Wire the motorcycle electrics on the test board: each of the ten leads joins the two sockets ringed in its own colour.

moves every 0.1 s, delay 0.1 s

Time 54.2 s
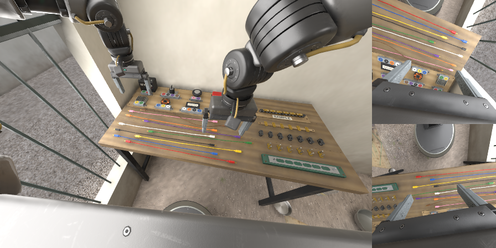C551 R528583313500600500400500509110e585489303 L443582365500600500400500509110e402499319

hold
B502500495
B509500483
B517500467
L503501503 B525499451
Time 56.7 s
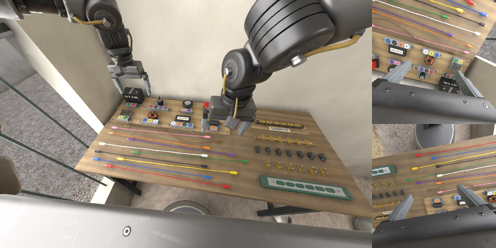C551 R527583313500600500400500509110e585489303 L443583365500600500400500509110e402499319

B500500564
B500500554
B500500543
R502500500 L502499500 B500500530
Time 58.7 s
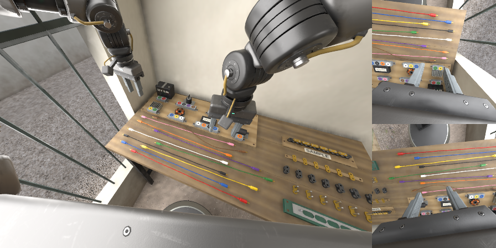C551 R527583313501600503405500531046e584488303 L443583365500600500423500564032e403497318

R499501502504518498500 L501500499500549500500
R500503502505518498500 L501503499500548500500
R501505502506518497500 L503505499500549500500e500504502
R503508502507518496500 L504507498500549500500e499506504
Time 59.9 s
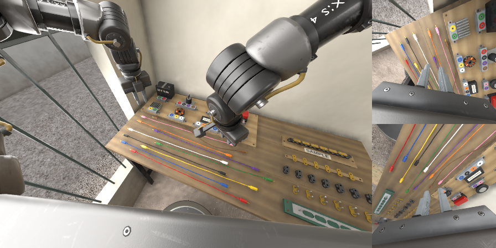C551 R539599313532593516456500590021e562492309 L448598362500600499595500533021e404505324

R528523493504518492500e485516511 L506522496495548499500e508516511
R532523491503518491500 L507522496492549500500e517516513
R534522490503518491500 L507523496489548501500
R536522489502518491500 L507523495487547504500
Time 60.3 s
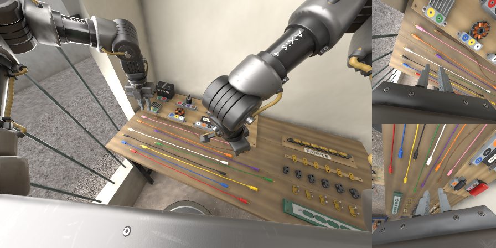C551 R551607309546588510480500598021e558499314 L451607360495599488594500467021e411511329

R538522489501517492500 L507522496487547506500
R538522489500517492500 L508522495487546509500e556515513
R536521489500517492500 L507521495488546511500e559515509
R531521491500517492500 L505522494491546513500e561512504
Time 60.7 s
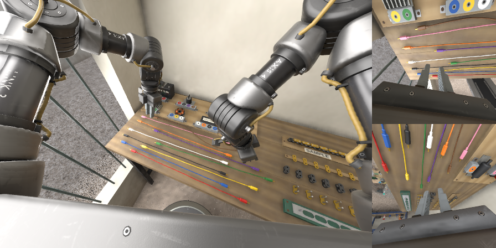C551 R564615305556583499501500600021e560510320 L453615359475595480562500422021e432516334

R528521492500517492500 L503522495493546514500
R524521492499517493500 L503522495495546515500
R521520494499517495500 L503520495498545516500e545513496
R516519496499516496500 L502519495500542515500e534515497
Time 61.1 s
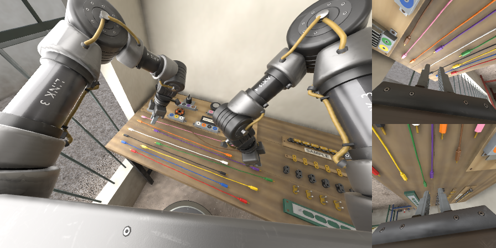C551 R574624302561577484524500597021e566521324 L454623357449586498504500400021e454520333

R511516497499514497500 L502517496501537513500
R506514498499510497500 L500516498502528511500
R503514499500507498500 L500515498503519509500
R501512500 L500512499503510506500
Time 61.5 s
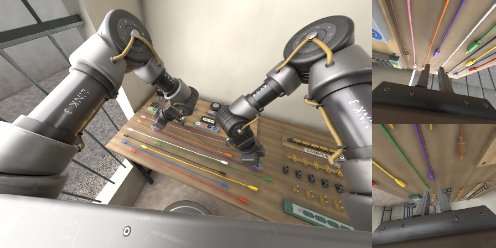C551 R578630302561575474539500592021e569528326 L455630356440576524463500407021e464527331

R500509500500501500500 L500509500
R499505500 L499505500
R499503500 L499503500
L499501500500500500500
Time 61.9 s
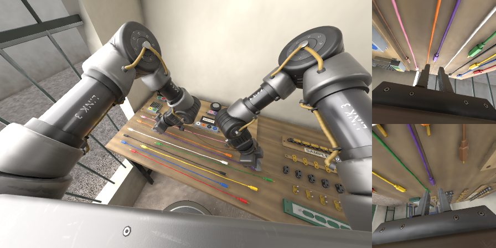C551 R578633301561575473540500592021e569531326 L455633356439574527460500408021e466529331

L500500500
hold
hold
hold
R500504499 L500505499
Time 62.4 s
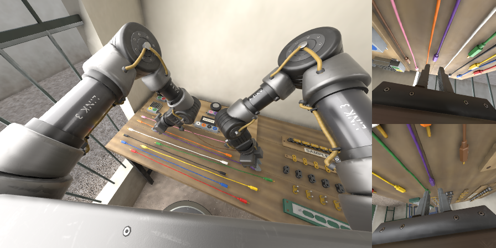C551 R578633302561575473540500592021e569531326 L455633356439574527460500408021e466529331

R501509499 L500510498e498511503
R501513500e495511502 L500514499e495518505
R500514501 L500514500e495518505
R499512500 L499512500e498514503
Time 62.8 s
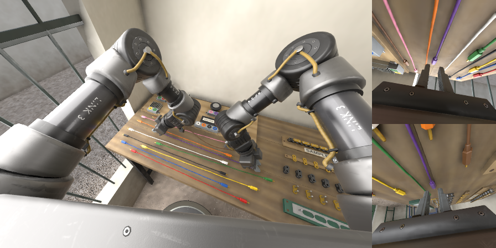C551 R578638302561574473540500592021e568535327 L455638355439574527460500408021e465535333

R499509499 L499509499
R500506500500500500500 L500505500
R501504500 L501504500
L501502501
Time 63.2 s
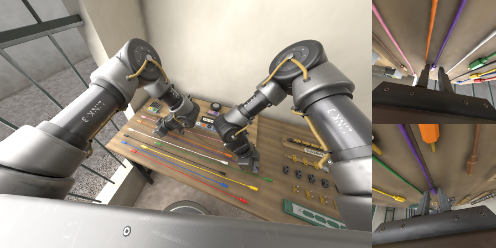C551 R578640302561574473540500592021e567537328 L455640355439574527460500408021e465538333

hold
hold
R500502500500500500479 L500502501500500500479
hold
hold
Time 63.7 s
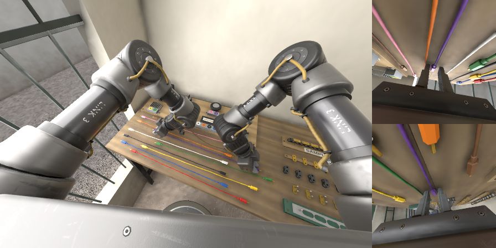C551 R578640302561574473540500592018e567538328 L455640356438574527460500408021e466538333

hold
hold
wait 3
R501493501 L501492500
R500482501500501500500 L502482500
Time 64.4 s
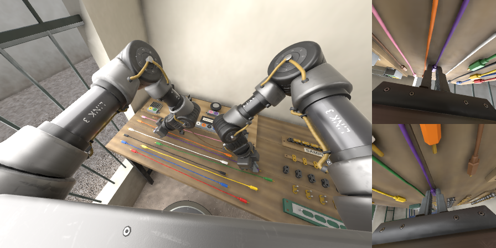C551 R578640302561574473540500592012e567537327 L455640355439574527460500408011e466537333

R498467502500505500500 L504467500500495500500
R496458503501510501500 L505459500500489499500
R498456508502518503500 L506455504499481496500
R502460512503524505500 L508460508498475494500e493473495
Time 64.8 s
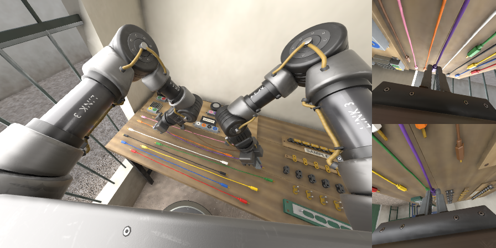C551 R577627303558575469548499588012e574522324 L457627356437575521469501405011e463526332

R504466518505527507500 L510465514498472491500e497476494
R504469521507527508500 L511469517499472490500e497483495
R501471524509526509500 L512470519501473488500
R497471527511526509500 L513472519502474486500e491490499
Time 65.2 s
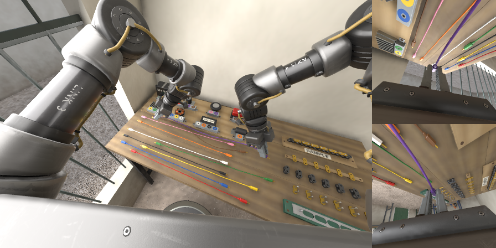C551 R578613310536583457577500564012e592510314 L460613361444583496506500400011e461519330

R494472531514525508500 L515473521504475484500e490487499
R492474533515524507500 L517474522506475484500e488489500
R489477536517523506500 L519477522507476483500e481491502
R487481537518522505500 L520481521508477483500
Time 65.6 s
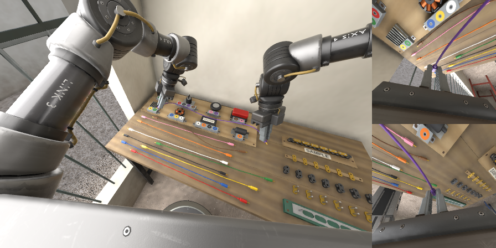C551 R575602322513593466594500535012e604504306 L467602370467593486541501409011e457515330

R483485540520521504500e512494489 L521486523511478483500
R479490544522520504500e506497494 L523491524513480483500
R475494550525516503500 L526495527516484481500
R473497554527511502500 L529498529518489479500
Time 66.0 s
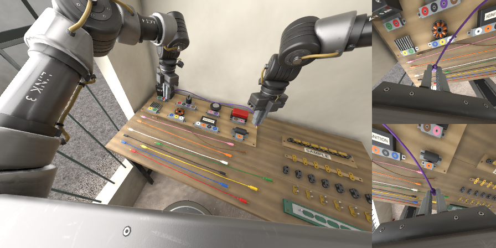C551 R568597339501600491600500506012e607503303 L476597379492600494565501424011e444514332

R470499558529506501500 L532499531520494478500
R469500560530502500500 L534500532522498478500
R468502559531500499500e477508517 L534502531522500478500
R469507556531499499500e475513520 L533507528522500478500
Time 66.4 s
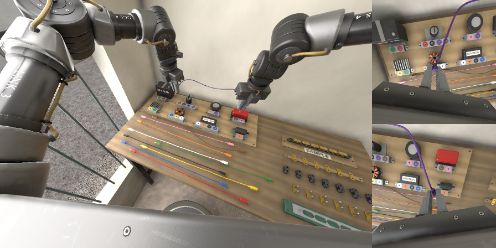C551 R555596365500594535600500498012e600505309 L490596393524594525571500430011e428519334

R472522549530499499500e476526524 L529521524522500479500e465544508
R476537542529499500500e483546528 L525537520521501480500e468556508
R484547528523500500500e492556525 L516547514517501484500
R491548516517500500500e497557520 L509548508512500488500
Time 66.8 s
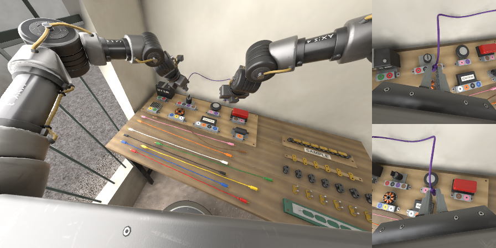C551 R546608382501575567600500498012e594520318 L500608401547574548571500430011e417537337

R497541505511499499500e502548512 L504541502508500493500
R499531499507499499500e507541506 L502531498505501496500
R500520497 L501520497
R500513498 L500513498
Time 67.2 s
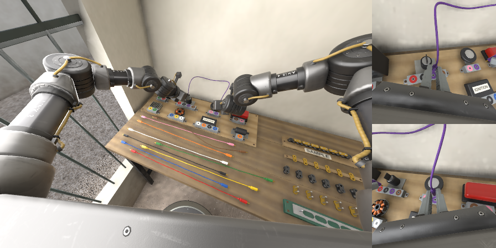C551 R545621383501567574600500499012e595536322 L501621402552567553571500430011e413550337

R500507500 L500507499
R500504500 L500504500
hold
hold
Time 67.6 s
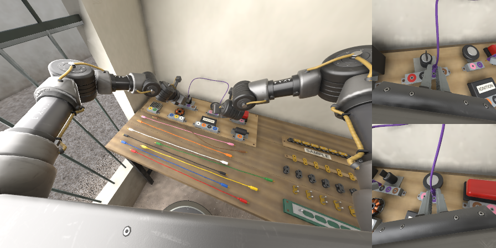C551 R545623383501567574600500499012e595538322 L501623402552567553571500430011e414551337

L500500499
hold
hold
R496503499 L502503497
R493506498 L503506495
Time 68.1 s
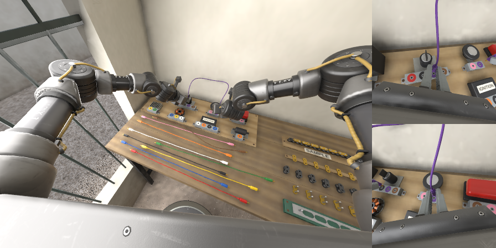C551 R545624383501567574600500499012e594538322 L501624402552567553571500430011e414552337

R494509498 L503509495
R497509499 L501509498
R500508500 L500508500
R500507500 L500507500
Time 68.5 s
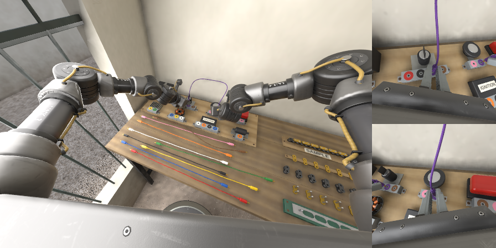C551 R543627383501567574600500499012e593541323 L502627400552567553571500430011e414554337

R500506500 L500506500
R500506499 L500506500
R500504500
L500504500
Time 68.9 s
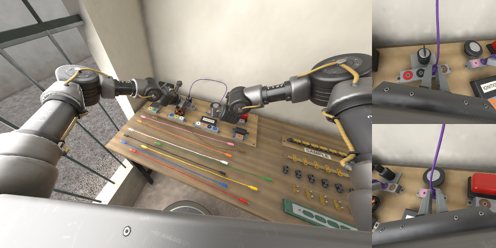C551 R543629383501566575600500499012e593542323 L502629401552567553571500430011e415555338

hold
hold
hold
R500505500 L500505500
R500508500 L500509500
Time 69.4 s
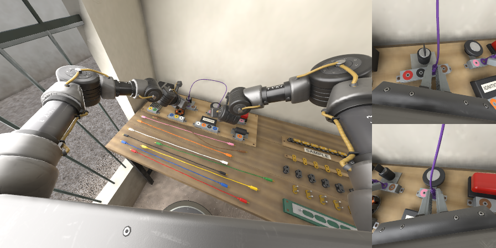C551 R543629383501566575600500499012e593543323 L501629401552566553571500430011e415556338

R500510500 L500512500
R500512500 L500514500
R500513500 L500515500
R500513500 L500515500498500501500
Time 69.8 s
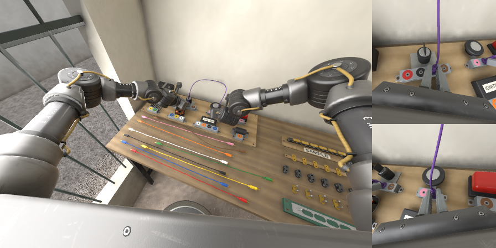C551 R543631384501565576600500499012e593545324 L502631402553565554571501430011e415558338

R500511500
hold
hold
R500505500 L500506500
R500500500 L500500500
